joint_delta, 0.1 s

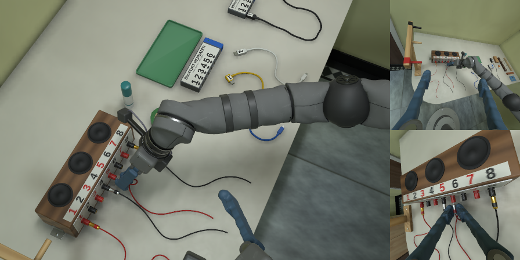R joints 66 -8 -68 40 -137 66 19, 701 156 826, 30 41 -86, 16 -91 -38, 7. L joints 64 72 -21 140 -125 106 26, 437 262 1218, 68 -30 -67, -17 -95 26, 124. Camera 334 429 1927, 25 -38 -89, -82 -58 2

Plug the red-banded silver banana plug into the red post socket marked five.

R513467514423521481458493 L499500499498499499499500
